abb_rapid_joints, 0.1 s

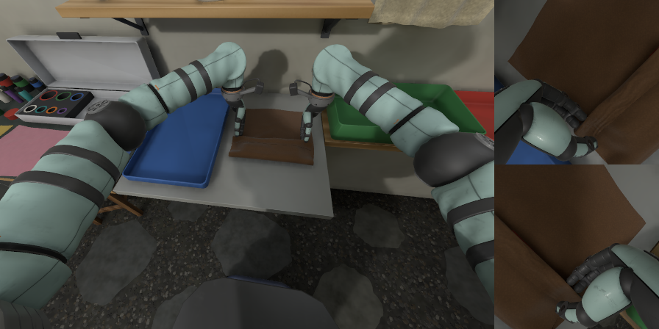R joints 89 30 -54 56 116 -123 84, 602 -95 34, -67 0 -75, 75 -1 -67, 23, tips 13 22 104, 18 57 105, 3 57 105. L joints 91 34 -62 57 120 -117 79, 603 114 34, -67 1 -75, -75 1 67, 22, tips 13 -22 105, 18 -57 106, 3 -57 105. Torso joints 141. Base. Head 9 41. Camera 214 13 455, 54 11 -83, 14 -99 -4
T_ROB_R: MoveAbsJ [88.5,29.8,-53.9,56.1,116.1,-122.7,83.9], vmax, fine, tool0;
T_ROB_R: g_MoveTo 22.6;
T_ROB_R: Set_thumb [12.8,21.6,104.0];
T_ROB_R: Set_index [17.6,56.7,105.2];
T_ROB_R: Set_middle [3.3,56.9,105.1];
T_ROB_L: MoveAbsJ [91.0,34.2,-62.1,57.3,120.3,-116.7,79.0], vmax, fine, tool0;
T_ROB_L: g_MoveTo 22.5;
T_ROB_L: Set_thumb [12.7,-21.9,104.6];
T_ROB_L: Set_index [17.6,-56.8,105.7];
T_ROB_L: Set_middle [3.4,-57.2,105.4];
Set_torso [140.8];
Set_base [0.0,0.0,0.0];
Set_head [8.5,41.2];

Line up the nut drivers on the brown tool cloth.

T_ROB_R: MoveAbsJ [88.4,30.1,-53.9,56.7,116.3,-122.8,84.3], vmax, fine, tool0;
T_ROB_R: g_MoveTo 22.9;
T_ROB_R: Set_thumb [12.7,21.5,104.0];
T_ROB_R: Set_index [18.1,57.0,105.2];
T_ROB_R: Set_middle [3.7,57.2,104.7];
T_ROB_L: MoveAbsJ [91.0,34.2,-62.2,57.5,120.4,-116.7,79.2], vmax, fine, tool0;
T_ROB_L: g_MoveTo 22.1;
T_ROB_L: Set_thumb [12.8,-21.6,104.8];
T_ROB_L: Set_index [17.8,-56.9,105.8];
T_ROB_L: Set_middle [3.4,-57.1,105.4];
Set_base [-0.1,0.0,0.0];
Set_head [8.4,41.2];
